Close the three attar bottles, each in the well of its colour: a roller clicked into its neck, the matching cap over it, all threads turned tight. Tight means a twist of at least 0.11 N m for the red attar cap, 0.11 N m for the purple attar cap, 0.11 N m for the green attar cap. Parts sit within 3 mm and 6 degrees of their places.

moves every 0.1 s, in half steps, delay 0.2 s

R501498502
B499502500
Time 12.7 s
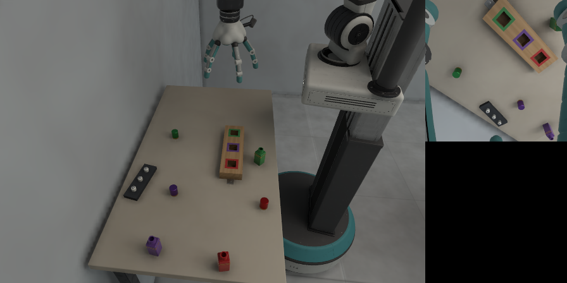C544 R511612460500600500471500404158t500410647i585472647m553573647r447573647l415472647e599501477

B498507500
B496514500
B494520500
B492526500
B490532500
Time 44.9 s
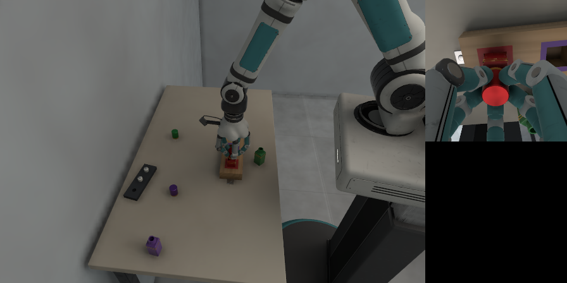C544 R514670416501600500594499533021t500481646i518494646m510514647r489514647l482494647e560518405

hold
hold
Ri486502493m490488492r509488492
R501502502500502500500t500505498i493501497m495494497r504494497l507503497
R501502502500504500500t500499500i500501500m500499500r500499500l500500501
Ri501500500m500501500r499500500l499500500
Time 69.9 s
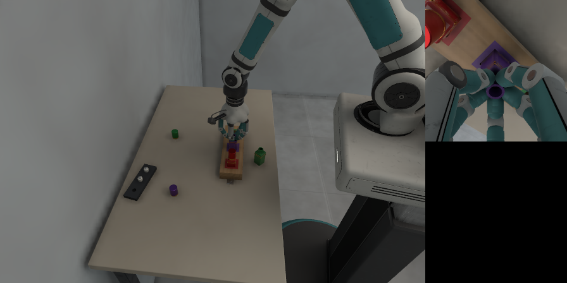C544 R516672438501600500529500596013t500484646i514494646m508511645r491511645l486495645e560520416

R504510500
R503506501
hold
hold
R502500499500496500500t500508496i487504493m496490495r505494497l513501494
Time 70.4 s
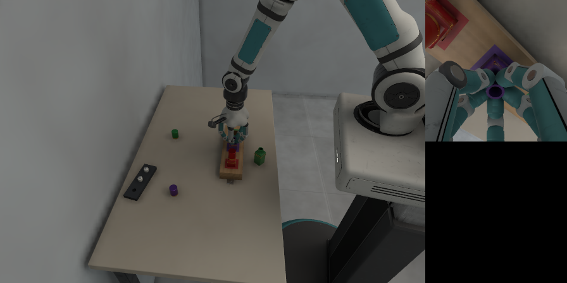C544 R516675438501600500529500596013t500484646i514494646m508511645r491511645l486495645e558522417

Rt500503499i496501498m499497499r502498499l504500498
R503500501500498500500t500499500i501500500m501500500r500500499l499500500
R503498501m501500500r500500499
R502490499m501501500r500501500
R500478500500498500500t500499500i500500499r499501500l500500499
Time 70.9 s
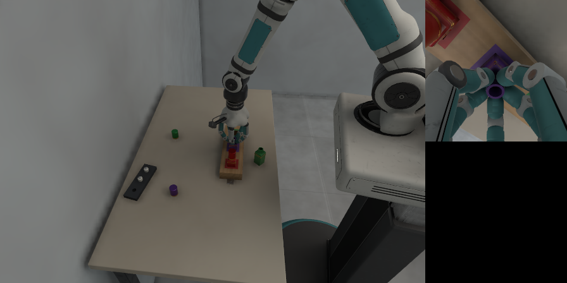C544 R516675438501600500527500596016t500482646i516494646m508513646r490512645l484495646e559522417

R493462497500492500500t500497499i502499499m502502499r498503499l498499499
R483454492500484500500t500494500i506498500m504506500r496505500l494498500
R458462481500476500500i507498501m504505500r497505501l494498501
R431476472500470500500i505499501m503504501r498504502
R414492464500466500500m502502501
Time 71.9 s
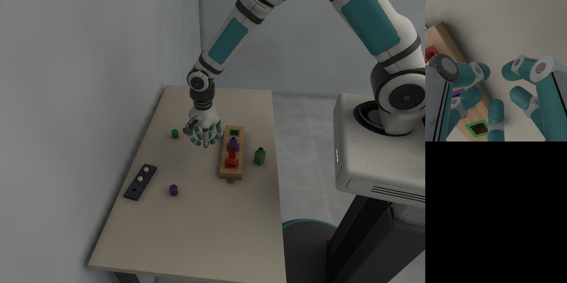C544 R485667425501600500483500598031t500476646i523492646m514519647r486519646l478493646e549527408

R406516462501466502500
R406518462498466501500
R406518462498466501500
R407520461499466503500
R407522461499466503500
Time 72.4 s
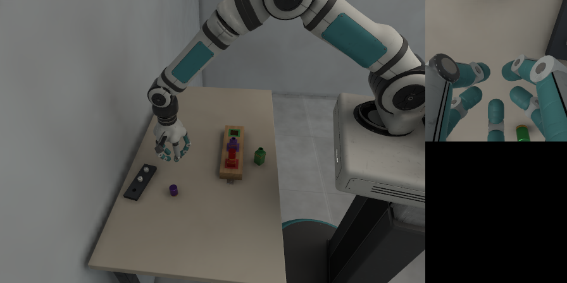C544 R457672414501600500451500587031t500476646i523492646m514519647r486519647l478493646e535544402

R411524463499466503500
R426524468499466503500
R444524478499468503500
R465520486498474501500
R484516493500482500500
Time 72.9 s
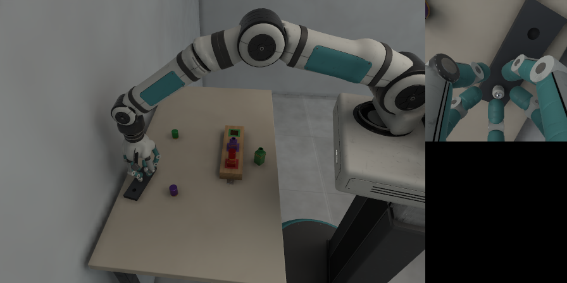C544 R435680404501600500426500567031t500476646i523492646m514519647r486519647l478493646e524567398

R496508500501490502500
R501500502
hold
hold
R503508501t500501500i499501500m499498500r501499500l501500500
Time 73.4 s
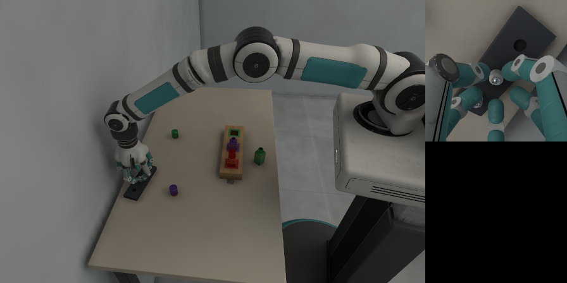C544 R433682403500600500420500560031t500476646i523492646m514519647r486519647l478493646e523572397

R503520501t500504500i496502500m497496500r503496500l504501500
R503524501m497496500
R501518502t500504500i495502500m497496500r503496500l504501500
R504508502t500504500i495501500m497496500r503496500l504502500
R504502502t500504500i495501500m497495500r503496500l504502500
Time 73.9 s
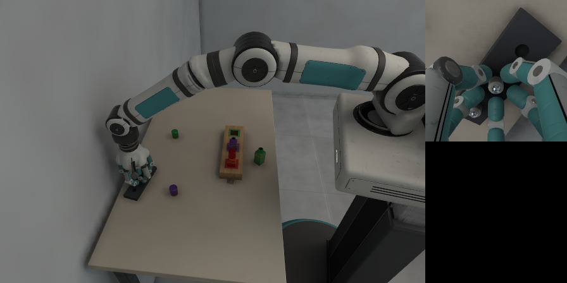C544 R432687403500600500420500560023t500480646i519494647m511515647r489516647l481494646e522576397

Rt500504500i495502500m497495500r503496500l504502500
R503498501t500504501i495502500m497495500r503495500l504501501
Rt500499500i495502499m499499499r503495499l502501500
Rt500505497i493502496m495493495r505494496l507502496
Rt500515491i480506486m487482486r513483486l520506486
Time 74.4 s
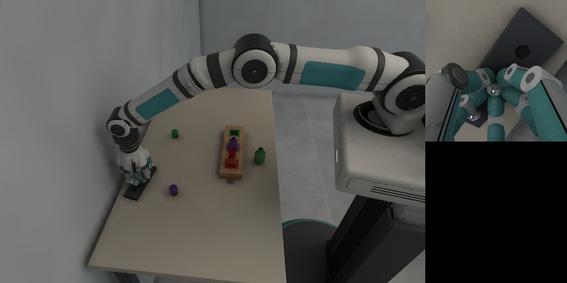C544 R432687403500600500420500560013t500484648i514496648m508511648r491512648l485495648e522576397

R503498501t500523485i470510475m481474475r519474475l530510476
R503488501t500525482i467511471m479472471r520472471l533511472
R507478503500498500500t500524483i468511472m479473472r520472472l532510473
R520468509500492500500i468511473l532509473
R538462516500486500500
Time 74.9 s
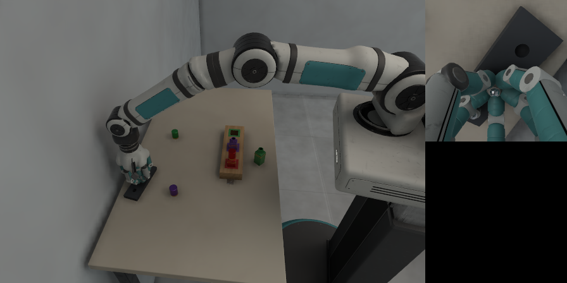C544 R433686403500600500420500560009t500486645i511496646m507509646r493510646l487497646e523574397

R561460526498478501500
R578464531500472500500
R589466537500468500500
R593470539499468498500
R595474540499468498500
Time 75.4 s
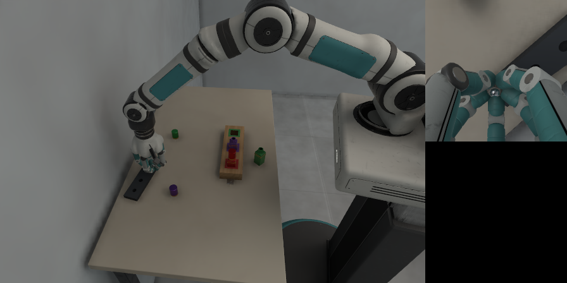C544 R447677409500600500410499543009t500486646i511496646m507509646r493510646l487496646e528556400

R595476540501468497500i469511473m479473473r519472472l533508474
R595474540502468499500
R595474540500468500500
R595476540499468498500
R595478540501468497500
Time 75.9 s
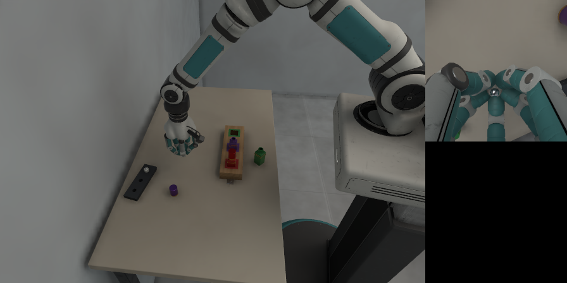C544 R473670420499600500401499513009t500486646i511496646m507509646r493510646l487496646e541535405

R594478541501468497500
R593478539500468500500
R594480538500468500500
R592484537501468497500
R577492532501468497500
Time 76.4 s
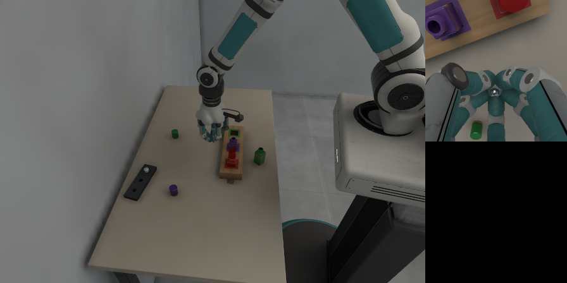C544 R499664431499600500402499482009t500486646i511496646m507509646r493510646l487496646e556521410

R561500526500470500500
R538506516500474500500
R521510508502482499500
R509508504502490499500m479474473l533507473
hold
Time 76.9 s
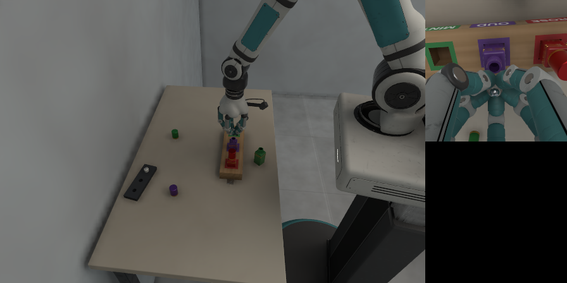C544 R516664438500600500411500455009t500486646i511496646m507509646r493510646l487496646e565516413

R503498501
hold
hold
R502506499
R502514499
R502516499
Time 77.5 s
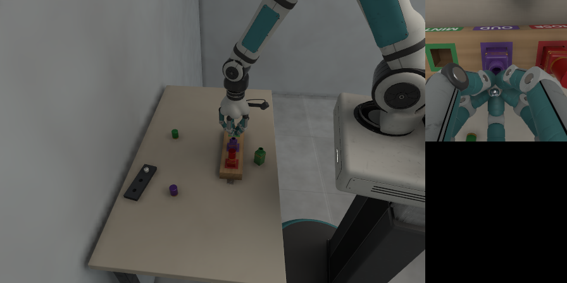C544 R516665438500600501411500454009t500486646i511496646m507509646r493510646l487496646e565516414

R502516499
R503514501
R503512501
R501512502
R503512501
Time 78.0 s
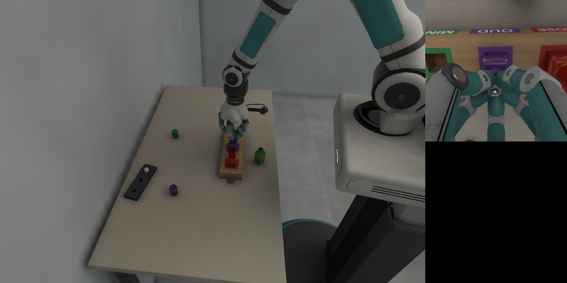C544 R516670437500600501411501454009t500486646i511496646m507509646r493510646l487496646e562519415

R503514501
R503518501
R503522501
R503528501i468511473m480473473r520473473l532510474
R503530501
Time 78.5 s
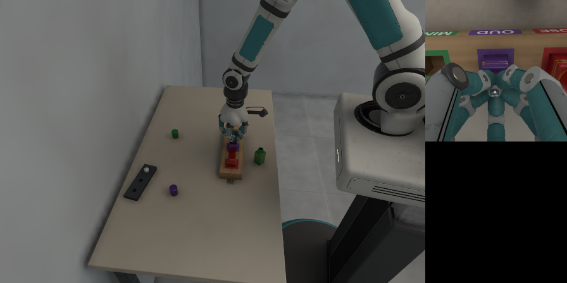C544 R516672438500600501411500454009t500486646i511496645m507508645r493510645l487496645e560520416

R503528501
R503518501
R503504501
R503494501
R503488501
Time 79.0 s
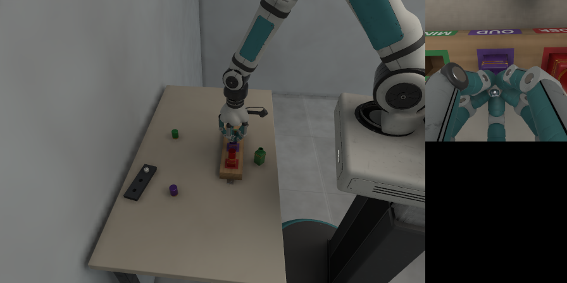C544 R516672437500600501411500454009t500486645i511496645m507508645r494510645l487496645e560520416

R504488500
R504492500
hold
hold
R501504502t500518489i474509481m483479481r515478481l525507482
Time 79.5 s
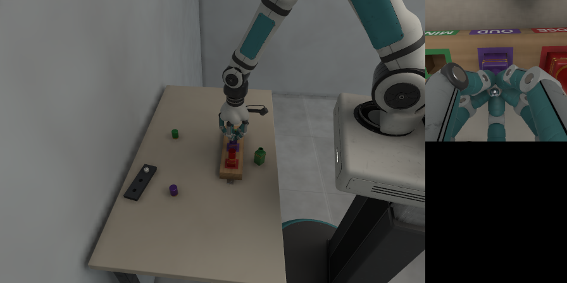C544 R516670437500600501411501454009t500486646i512496646m507508646r494510646l487496645e562519415

R503510501t500507497i490503495m494492495r506492495l509503495
R503508501t500499500i500500499m500499500r501500500l500500501
Ri500500499m500500499r500500499l499500500
Rt500500499i500500499m500500499r500500499
Rt500500499i500500499m500500499r500500499l500500499
